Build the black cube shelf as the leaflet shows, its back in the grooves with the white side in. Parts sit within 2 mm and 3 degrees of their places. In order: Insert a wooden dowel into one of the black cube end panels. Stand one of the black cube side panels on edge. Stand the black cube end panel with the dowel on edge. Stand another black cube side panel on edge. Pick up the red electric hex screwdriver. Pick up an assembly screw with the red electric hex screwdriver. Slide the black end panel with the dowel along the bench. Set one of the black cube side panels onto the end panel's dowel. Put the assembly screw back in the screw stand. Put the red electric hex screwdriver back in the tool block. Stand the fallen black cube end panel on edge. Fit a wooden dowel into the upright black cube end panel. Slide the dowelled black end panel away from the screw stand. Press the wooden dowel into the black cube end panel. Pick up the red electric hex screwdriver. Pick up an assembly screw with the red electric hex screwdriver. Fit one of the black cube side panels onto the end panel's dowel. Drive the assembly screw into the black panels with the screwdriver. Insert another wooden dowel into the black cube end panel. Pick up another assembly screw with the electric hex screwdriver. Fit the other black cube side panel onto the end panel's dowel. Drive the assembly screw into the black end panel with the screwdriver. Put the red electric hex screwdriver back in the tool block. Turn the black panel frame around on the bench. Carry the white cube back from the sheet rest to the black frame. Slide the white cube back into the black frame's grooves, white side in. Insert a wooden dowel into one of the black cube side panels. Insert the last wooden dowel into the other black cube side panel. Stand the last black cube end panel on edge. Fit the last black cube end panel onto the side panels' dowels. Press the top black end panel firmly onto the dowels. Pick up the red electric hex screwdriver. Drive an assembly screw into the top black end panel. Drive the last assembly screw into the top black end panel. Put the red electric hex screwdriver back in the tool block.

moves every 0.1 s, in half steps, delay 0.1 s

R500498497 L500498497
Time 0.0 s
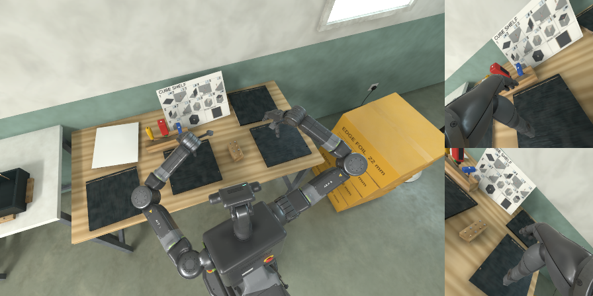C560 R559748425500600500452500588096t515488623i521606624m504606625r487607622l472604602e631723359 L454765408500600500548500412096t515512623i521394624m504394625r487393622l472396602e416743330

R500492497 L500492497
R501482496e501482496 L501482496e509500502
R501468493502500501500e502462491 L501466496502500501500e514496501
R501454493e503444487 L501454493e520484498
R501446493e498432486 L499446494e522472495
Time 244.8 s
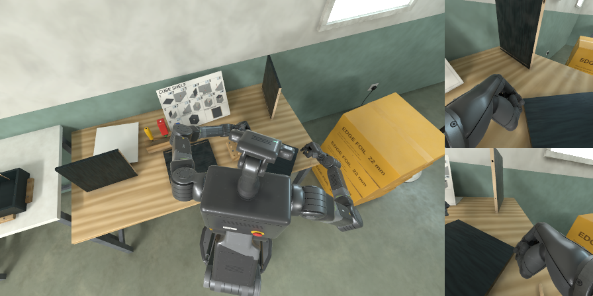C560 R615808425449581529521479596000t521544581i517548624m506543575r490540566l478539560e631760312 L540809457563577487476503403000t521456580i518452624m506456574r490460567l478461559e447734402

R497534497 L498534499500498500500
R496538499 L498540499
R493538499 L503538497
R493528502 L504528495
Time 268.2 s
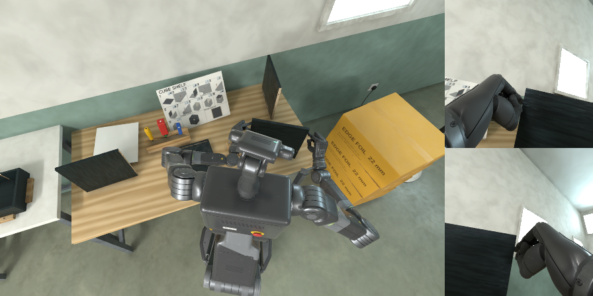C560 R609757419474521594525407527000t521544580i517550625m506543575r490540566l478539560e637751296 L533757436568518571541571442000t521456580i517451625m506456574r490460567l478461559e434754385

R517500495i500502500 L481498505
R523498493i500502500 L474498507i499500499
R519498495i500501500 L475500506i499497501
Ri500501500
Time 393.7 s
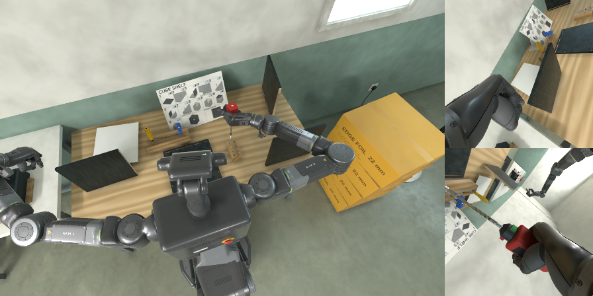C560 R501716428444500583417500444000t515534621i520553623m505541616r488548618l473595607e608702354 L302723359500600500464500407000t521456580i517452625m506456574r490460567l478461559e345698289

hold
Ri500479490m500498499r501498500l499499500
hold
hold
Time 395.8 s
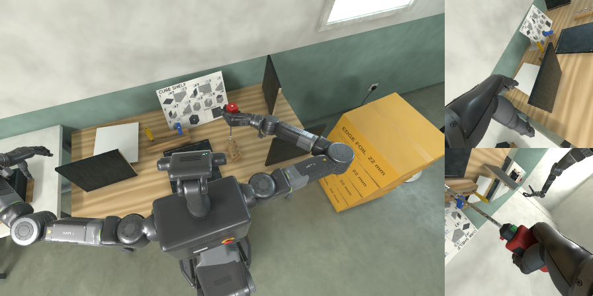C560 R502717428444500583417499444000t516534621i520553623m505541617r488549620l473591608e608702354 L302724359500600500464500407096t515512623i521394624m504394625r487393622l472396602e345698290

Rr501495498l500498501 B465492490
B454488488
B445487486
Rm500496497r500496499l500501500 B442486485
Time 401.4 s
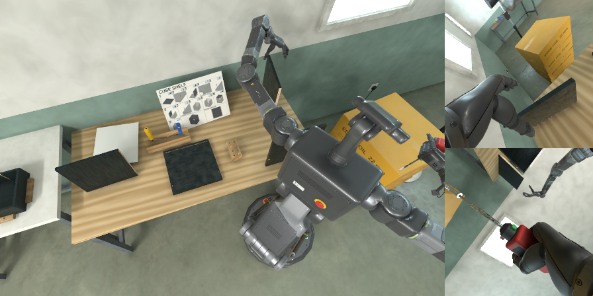C560 R720716380551500586414500551000t516533621i519553623m505539615r488547620l472592608e700702252 L572724530500600500400500492096t515512623i521394624m504394625r487393622l472396602e527698461

R501498498 L507526498500502500500t500486501i500509501m500510500r500509500l500506503
Rt499529488r501496498 L510544498t500485501i500511501m500513500r500512500l500508504
L511552496500502500500t500487500i500512500m500513500r500511500
L511548493500502500500t500487500i500511500m500512500r500512500l501505502
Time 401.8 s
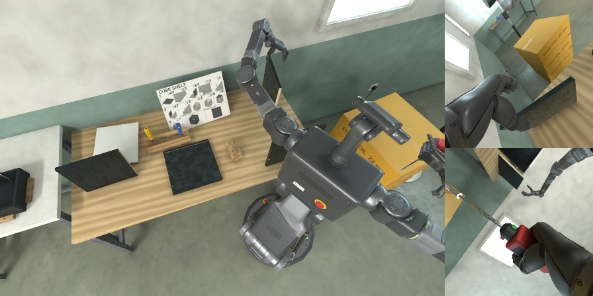C560 R720716380551500586414500551000t516534621i519553623m505539615r488547620l472592608e700702252 L573729529500600500400500493077t515497624i521405626m504406625r487404622l472403606e527700461

L509536495t500493500i500511500m500512500r500512500l501508503
L505518497t500493500i500511500m500511500r500512500l500512502
Lt500486499i500504500m500501500r500504500l500509501
Lt500499500m500501500r500501500l500502500
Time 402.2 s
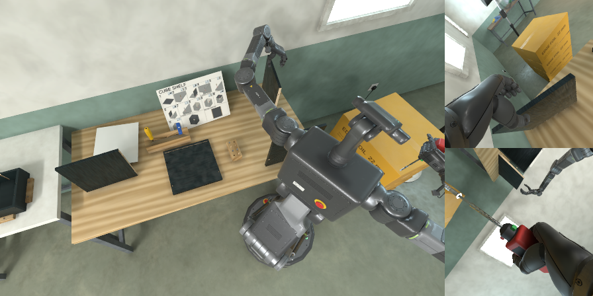C560 R720716380551500586414500551000t516534621i519553623m505539615r488547620l472592608e700702252 L574736529500600500400500493052t515486624i521419626m504420625r487419622l472415609e525702460

Lt500499500i500502500m500501500r500502500l500503500
Lt501485497i500512498m500508499r500503500l500504500
Lt500501500i500503500m500503500
hold
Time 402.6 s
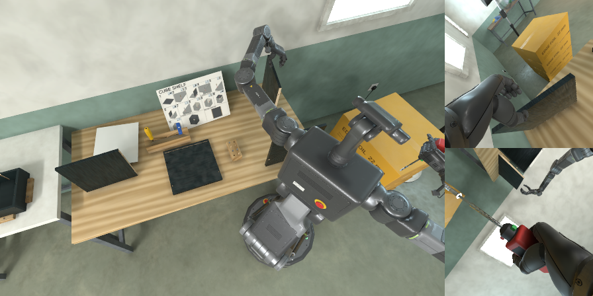C560 R720716380551500586414500551000t516534621i519553623m505539615r488547620l472592608e700702252 L574736529500600500400500493035t516474623i521426625m504424625r487421622l472419609e525703460

hold
hold
hold
L501512498t500499500i500501500r500503500l500503500
L500530500502502501500t500492499i500505499m500502500
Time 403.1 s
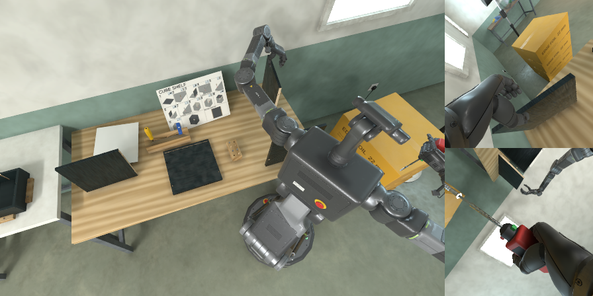C560 R720716380551500586414500551000t516534621i519553623m505539615r488547620l472592608e700702252 L574736529500600500400500493046t515483624i521423626m504423625r487421622l472420609e525703460

L500550500t500499500i500502500l500502500
Rm500496497r501497499l500501500 L502560501t500494500i500504500m500502500
L500562500t500502500i500499500
L500558500t500502500
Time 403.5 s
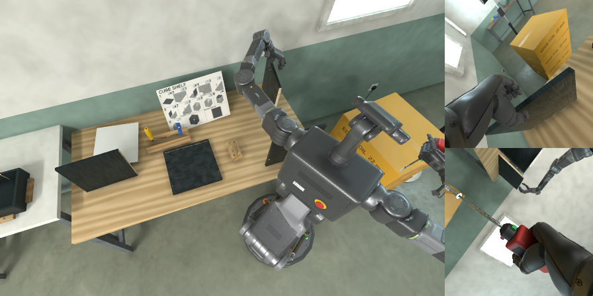C560 R720716380551500586414500551000t516534621i519553623m505539614r488547620l472592608e700702252 L574744529500600500400500494039t515479624i521426625m504425625r488424622l472422609e524705460

Rl500498501 L498546499
L501534498
L501518498
Rr500496498l500501499
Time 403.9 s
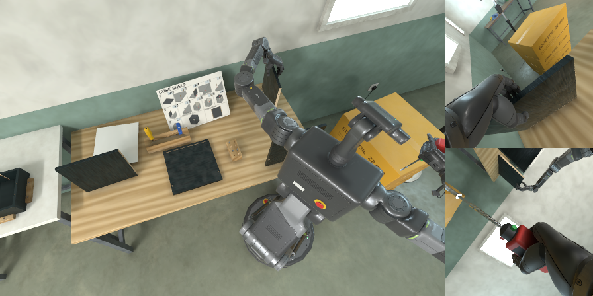C560 R720716380551500586414500551000t515534621i519553623m505539614r489548620l472592608e700702252 L574754529500600500400500494041t515481624i521425625m504425625r488424622l472422609e524707459

hold
hold
Lt500498500i500502500m500502500r500503500l500503500
Lt500496500i500504500m500505500r500505500l500506500
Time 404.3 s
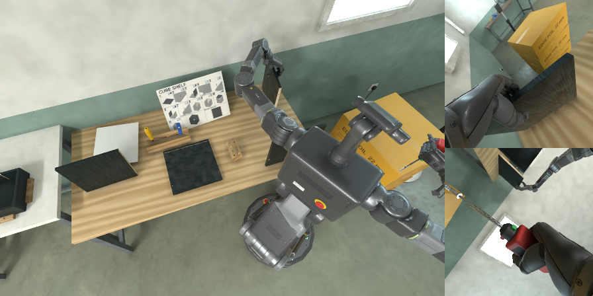C560 R720716380551500586414500551000t515534621i519553623m505539614r488547619l472590609e700702252 L574755529500600500400500494041t515481624i521425625m504425625r488424622l472423609e524708459

Li500504500r500505500
Lt500496500i500504500m500505500r500506500l500505500
Li500504500m500504500r500506500l500505500
Lt500497500i500504500m500504500r500506500l500505500
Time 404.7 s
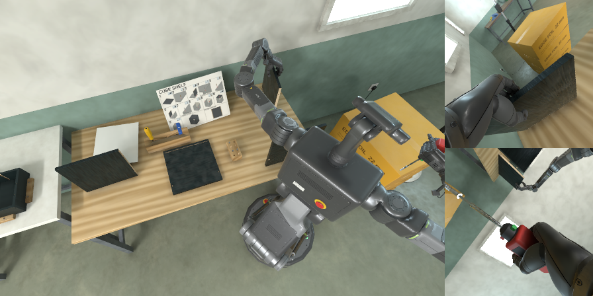C560 R720716380551500586414500551000t515534621i519553623m505539614r488547619l472590609e700702252 L574755529500600501400500494031t515477624i521430625m504431625r488432622l472430609e524708459

Ri500481491 Lt500497500i500504500m500505500r500506500l500505500
Lt500497500i500504500m500505500r500506500l500505500
Ri499482492 Lt500497500i500504500m500505500r500506500l500505500
Ri498486494l500502499 Lt500496500i500504500m500505500r500506500l501505500
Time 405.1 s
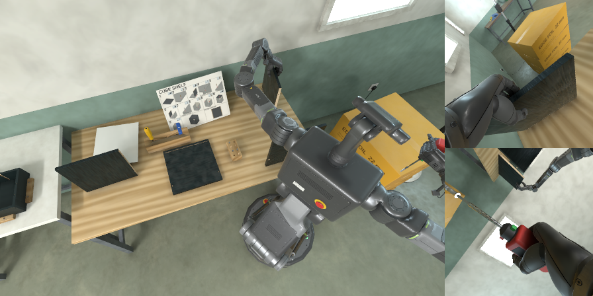C560 R720716380551500586414500551000t516533621i522552623m505539614r488548620l472590609e700702252 L574755529500600501400500494022t515473624i521435625m504437625r488439622l472436609e524708459

Lt500496500i500504500m500505500r500506500l501505500
Lt500496500i500504500m500505500r500506499l500505500
Ri500482492 Lt500496500i500504500m500505500r500505499l500505500
Lt500501500i500504500m500505500r500501499l500505500
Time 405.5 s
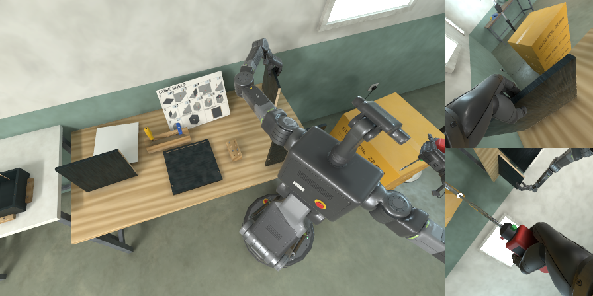C560 R720716380551500586414500551000t516534621i519553623m505539614r488547620l472590609e700702252 L574755529500600501400500494014t515470624i521440625m504443625r487445622l472443609e524708459

Li500504500m500499500
Li500505500m500499499
Li500505500
Lt500488497i500504498m500504499l500501500
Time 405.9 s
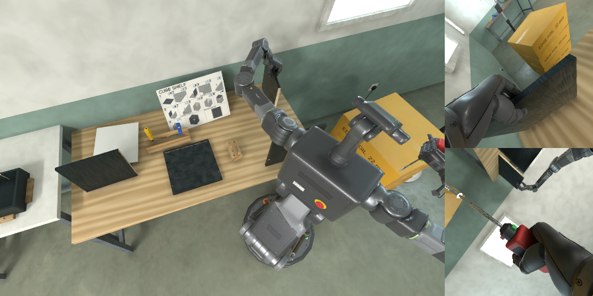C560 R720716380551500586414500551000t516534621i519553623m505539614r488547620l472590609e700702252 L574755529500600501400500494014t515472625i521444626m504444625r487446621l472447609e524708459

Lt503469489i499512494m501509497r501503499
Lt506455477i499521488m501513494r501505498
Lt506454474i498525487m501514493r501506498
Li499526486m500515492l501503499
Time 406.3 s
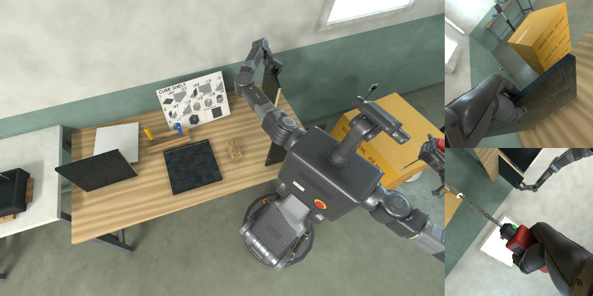C560 R720716380551500586414500551000t516534621i519553623m505539614r488547620l472590609e700702252 L574755529500600501400500494009t516468624i520444625m505445625r488446621l472447609e524708459

Lr501506497
hold
Lt506455474
hold
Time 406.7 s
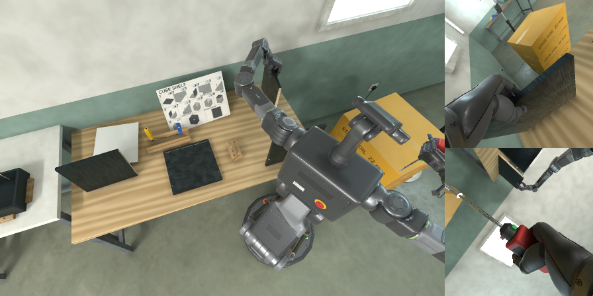C560 R720716380551500586414500551000t516534621i519553623m505539614r488547620l472590609e700702252 L574755529500600501400500495008t516468624i521444625m501446625r488447621l472449609e524708459

L500492500
L501480498
L501466498
L501450498
L501452496t503455474i498528485m504514492r500502499
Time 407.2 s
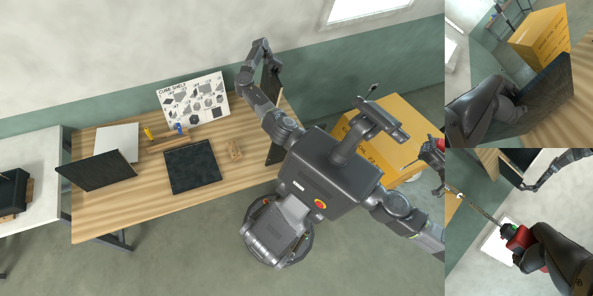C560 R720716380551500586414500551000t516534621i519553623m505539614r488547620l472590609e700702252 L574754529499600500400499495008t517468624i521444625m501447625r488448620l473450608e524707459

L501462496
L501478496
hold
hold
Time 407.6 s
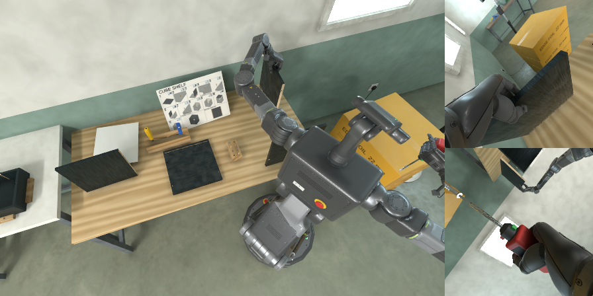C560 R720716380551500586414500551000t516534621i519553623m505539614r488547620l472590609e700702252 L574748529500600500400500494008t517468624i521443625m501447625r488449620l473450608e524706459

hold
Lt502456475m504515492
Ri500481492l501502499 L502490494
hold
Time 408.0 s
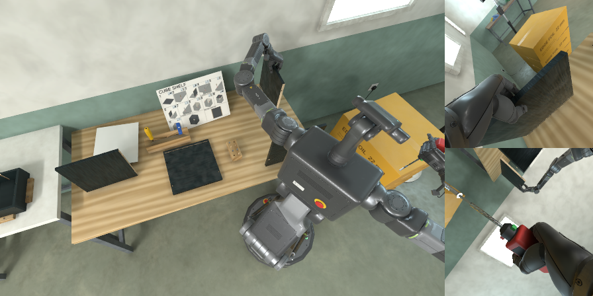C560 R720716380551500586414500551000t516534621i519553623m505539614r488547620l472590609e700702252 L574748529500600500400500494008t517468624i521443625m502447625r488448620l473450608e524706460

hold
Ri499482492r501497499
hold
hold
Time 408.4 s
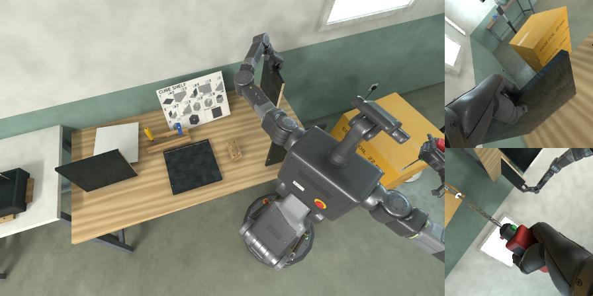C560 R720716380551500586414500551000t516533621i521553623m505539614r488547620l473590609e700702252 L575748529500600500400500494008t518468624i521444625m504446625r488448620l473450608e524706459

Ri500480491 Lt500456475
hold
L501490496
Ri499482492
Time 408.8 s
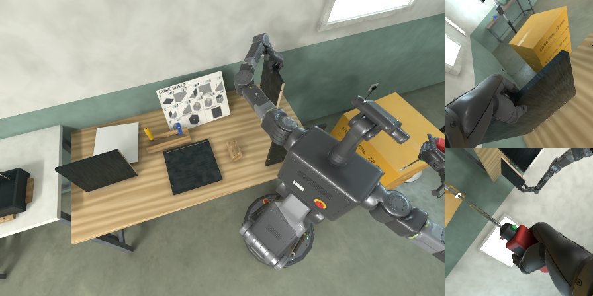C560 R720716380551500586414500551000t516534621i520553623m505539614r488548620l473590609e700702252 L575748529500600500400500494008t517468624i521444625m504446625r488448620l473450608e524706459

hold
L506492489
L519492477500502500500
Ri499481491 L534492461502504501500
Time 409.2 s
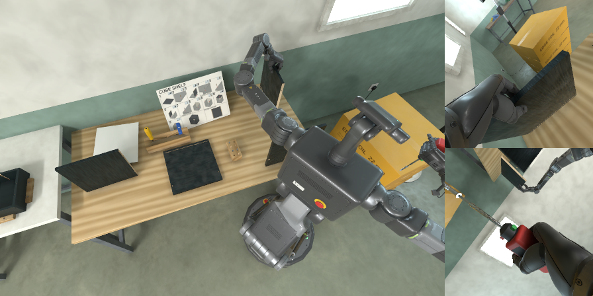C560 R720716380551500586414500551000t516534621i520553623m505539614r489548620l473590609e700702252 L575748529500600500400500494008t517468624i521444625m504446625r488448620l473450608e523706459

L550490445503508500500
Ri499482493l499502499 L557490436503508500500e474490487
Ri497486495r500496498 L564492431501510498500t500456475m501516490r500502500l501501500
Ri498484493 L561492434501508498500
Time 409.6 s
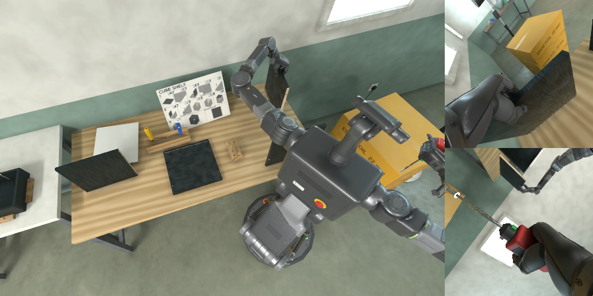C560 R720716380551500586414500551000t516533621i522553623m505539614r489548620l473590609e700702252 L583748520499600502400499498008t517468624i521444625m504446625r488448620l473450608e519705457

Ri500477489 L560492435501508498500
L552492442502506501500r501504499
Ri499481492 L546492450502506501500
Ri498483493 L535492459503506500500
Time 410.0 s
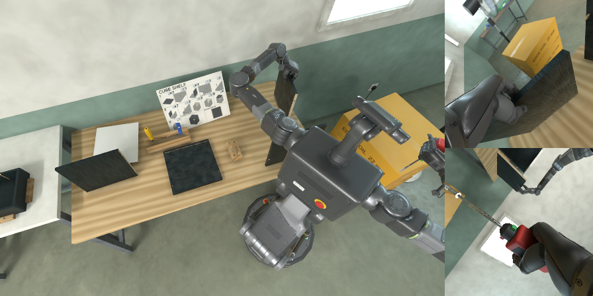C560 R720716380551500586414500551000t516533621i521552623m505539614r488547619l472590609e700702252 L595748508500600503400500504008t517468624i521444625m505446625r487448621l473450609e517705456

L528492469501504498500
Ri499481491r501497499 L518492478
L509492489
hold
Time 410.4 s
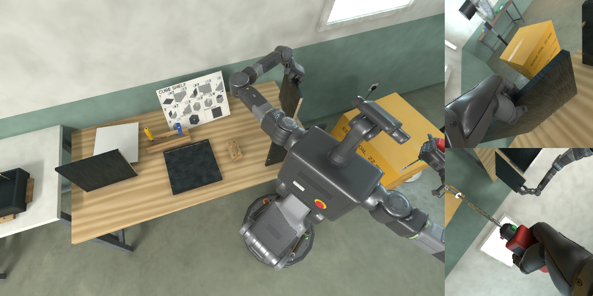C560 R720716380551500586414500551000t516534621i521553624m505539614r488547620l472590609e700702252 L600748502500600503400500506008t517468624i521444625m505446625r488448622l473450609e517705456

Ri500481491 Lt499456476r500505498l502501499
hold
hold
Ri499483493
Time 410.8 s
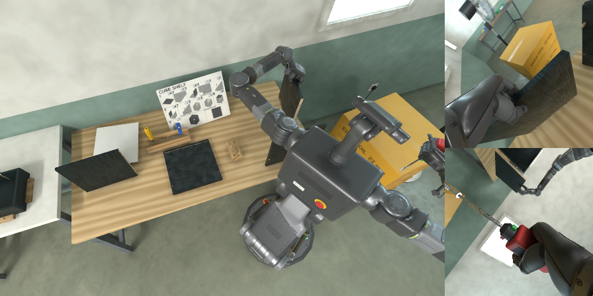C560 R720716380551500586414500551000t516534621i520552623m505539614r489548620l472590609e700702252 L601748502500600503400500506008t517468624i521444625m505446625r487448621l474450608e517705456

Ll500499500
L498492499
Ri497485493m500497498l500502499
Lr501505498l499499500
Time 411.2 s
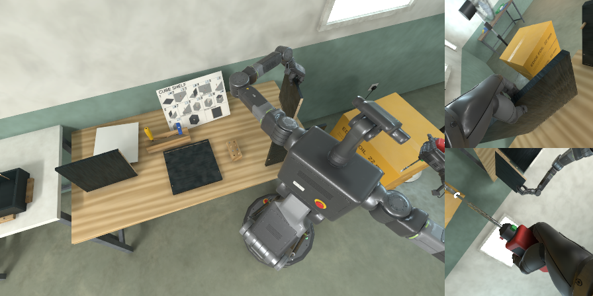C560 R720716380551500586414500551000t516533621i523553623m505539614r489548620l473590609e700702252 L601748502500600503400500506008t517468624i521444625m505446625r487448621l474450608e517705456

hold
Ri499482492r500496498
R498498499
R491504511500496500500
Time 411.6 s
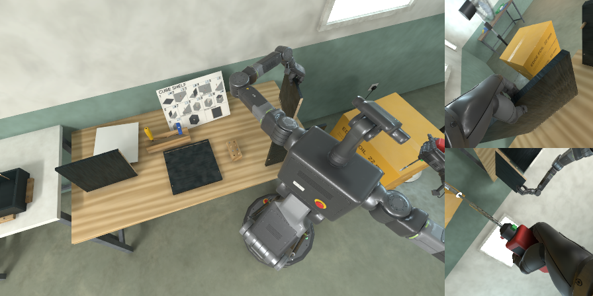C560 R720716380551500586414500551000t516534621i520552623m505539614r488547620l473589609e700702252 L601748502500600503400500506008t517468624i521444625m505446625r487448622l473448608e517705456

R480510528500492500500 L500492500
R470518547499486502500 L499492504
R461522561499482502500 L498494506t498456476r501506498
R456526570500478500500 L497492507
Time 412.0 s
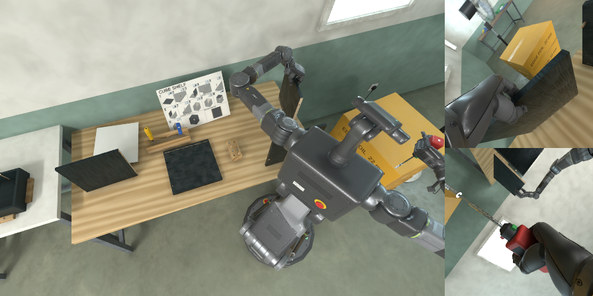C560 R716719387545500589411500545000t516534621i521552623m505539614r488547619l472589609e703702256 L600748503500600503400500506008t517468624i521444625m505446625r487448622l473448608e518705456

R453528570500478500500e550496579 L498492506
R453526570500478500500e546492583 L498492506r502507497
R455524569498480499500e541492587 L497492503
R455526569497480500500e535504587 L496492505
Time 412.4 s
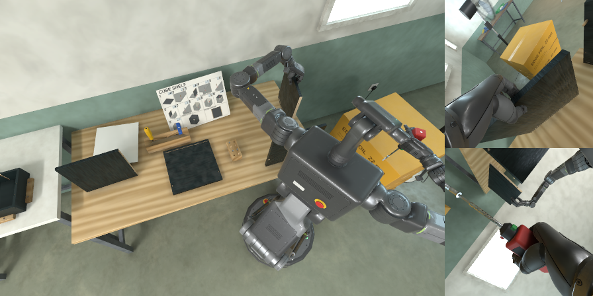C560 R707724401532499595405500532000t516534621i521552623m505539614r488547619l472589609e713702271 L600748504500600503400500506008t516468624i521444625m505446625r488449622l473448608e518705456

R453526568499478502500e531504589 L497492503
R453526568500478500500e527498591 L497492503
R455526569500478500500e522496597 L497490503
R456524567500480500500e516496595 L496488505
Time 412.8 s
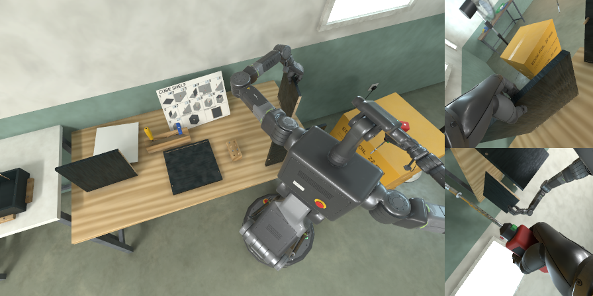C560 R697730415518500598402500518000t516534621i521552623m505539614r488547619l472589609e719703288 L599748506500600503400500506008t516468624i521444625m505446625r488449622l473448608e519706457

R456524567499480502500 L496490505
R455526569500478500500 L497492503
R455524569500478500500 L497490503
R455526569498478499500 L497490503
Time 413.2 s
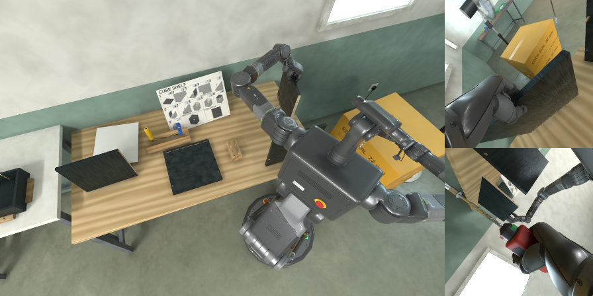C560 R689735428506500600400500506000t516534621i521552623m505539614r488547619l472589609e721703307 L599748507500600503400500506008t516468624i521444625m505446625r488449622l473448608e519706457

R456524567498480499500e485496608 L497492503
R461520558500482500500e482494593 L496492502
R468516546500486500500 L497492500
R481508526 L498492499
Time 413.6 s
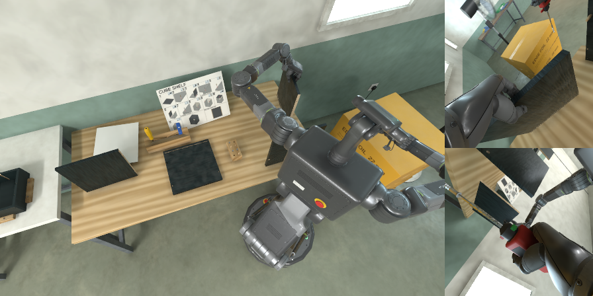C560 R680741443490499600400500490000t516534621i521552623m505539614r488547619l472590609e719703327 L598748509500600503400500506008t516468624i521444625m505446625r488449622l473448608e520706457

hold
hold
Lt498456476i498526486m500517489r501507496
hold
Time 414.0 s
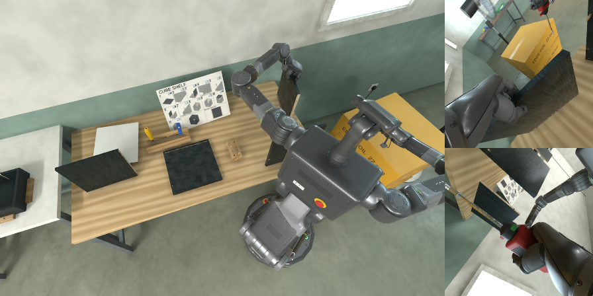C560 R678742445488500599401500488000t516534621i521552623m505539614r488547619l472590609e717704332 L598748509500600503400500506008t516468624i521444625m505446625r488449622l473448608e520705457

hold
hold
hold
R499494494 L499490494
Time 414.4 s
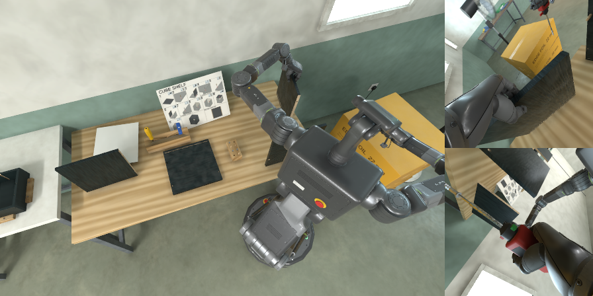C560 R678742445489500599401500489000t516534621i521552623m505539614r488547619l472590609e717704332 L598748509500600503400500506008t516468624i521444625m503447625r488449621l473448608e520706458

hold
hold
hold
hold
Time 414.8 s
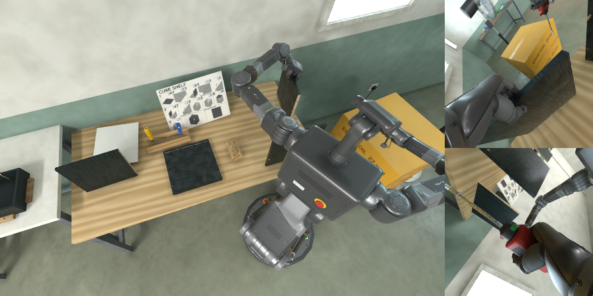C560 R678741445489500599401500489000t516534621i521552623m505539614r488547619l472590609e717704332 L598748509500600503400500506008t516468624i521444625m503447625r488449621l473448608e520705457

B498500500
B490500500
B477499499
B464498498
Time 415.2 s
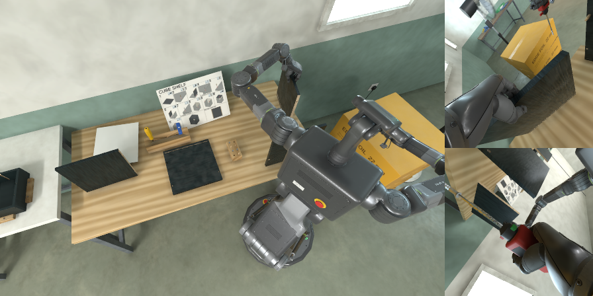C560 R677742444489500599401500489000t516534621i521552623m505539614r488547619l472590609e716704331 L597748508500600503400500506008t516468624i521444625m503447625r488449621l473448608e519705457

B453498498
Lt497456476i498527486m502517489r501505498 B444498498
B438498497
B435497497
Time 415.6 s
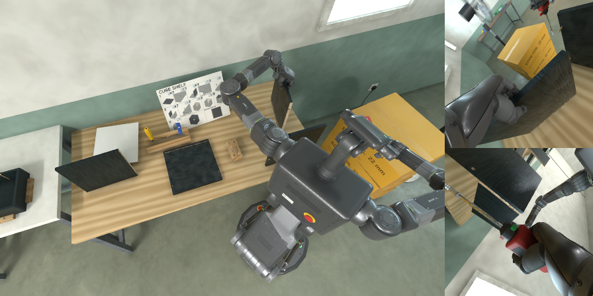C560 R663741428489499599401500489000t516534621i521552623m505539614r488547619l472590609e704703316 L583747492500600503400500507008t516469624i521444625m504447625r488449621l473448608e506705443

B436497497
B439497498
B444498498
B452499498
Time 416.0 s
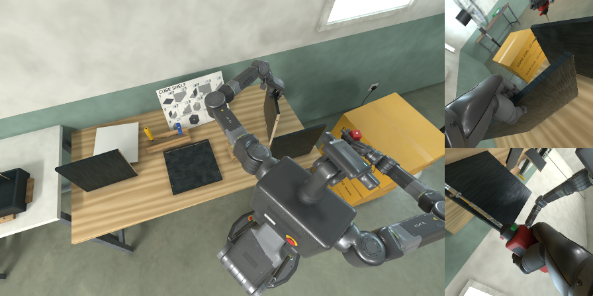C560 R646741408490499599401500490000t516534621i521552623m505539614r488547619l472591609e686704297 L567748473500600503400500508008t515469624i521445625m504447625r488448622l473448608e490706425

B463499498
B475499499
B489499500
hold
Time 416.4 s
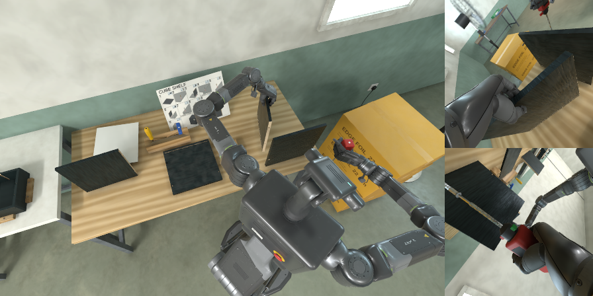C560 R636741398490499600400501490000t516534621i521552623m505539614r488547619l472591609e674704285 L557747463501600503400500508008t515469624i521445625m504447625r488448622l473448608e480706414

hold
hold
hold
hold
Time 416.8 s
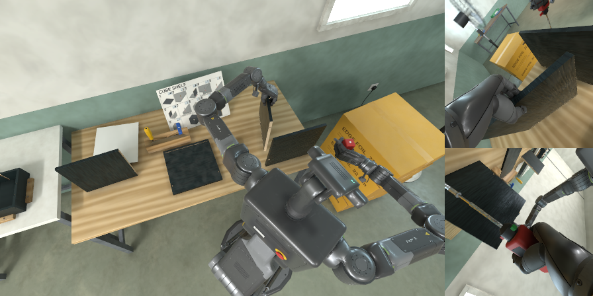C560 R638742399490500600400500490000t516534621i521552623m505539614r488547619l472591609e674704284 L559748465500600503400500508009t515469624i521445625m504447625r488448622l473448608e479706414

Lt499456476i498525486r501507496
hold
hold
hold
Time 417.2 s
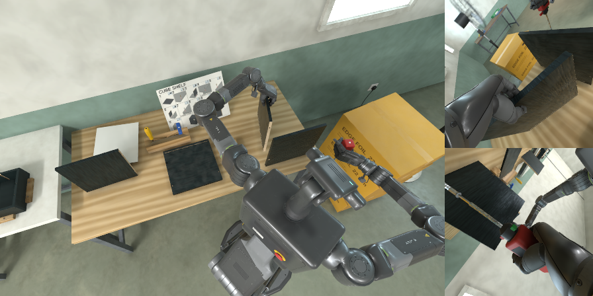C560 R637741398490500600400500490000t516534621i521552623m505539614r488547620l472591609e674704284 L558748463500600503400500508008t515469624i521445625m504447625r488448621l473448608e479705413

hold
R497502500i499483493r501497499l502501500 L518492499500498500500r500505497
R492508507 L540492501500496500500
R490518515 L571496508500492500500
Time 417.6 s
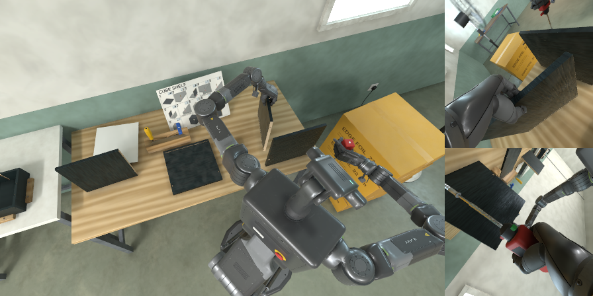C560 R636742399490500600400500490000t516534621i521553623m505539614r488548620l473591608e674704284 L560748464500600503400500507008t515469624i520445625m504447625r488448621l473448608e480706414

R492524522i499482492m500497499r500496498l500499500 L586498515503490500500
R491526524 L597498517503488500500
R488526524m500497498l499498501 L596496515503488500500
R487524523 L592496513500490500500
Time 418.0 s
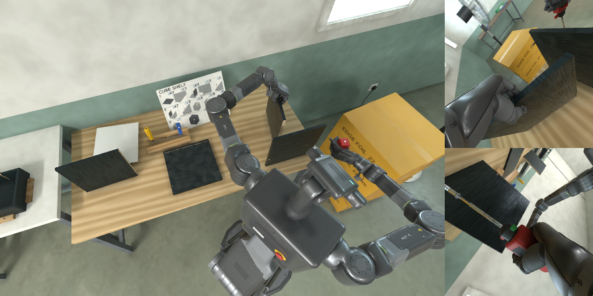C560 R635748404490500600400500490000t516534621i520553623m505539615r488548620l474591608e672708289 L576749468500600503400500501008t515469624i520445625m504447625r487448621l473448608e491708419

R485524521 L592496513500490500500
R488524521i499482492r501497499l501500500 L594498514503490500500e593500516
R488524521 L596498515503488500500e595498510
R490526522 L596496515503488500500e599496505
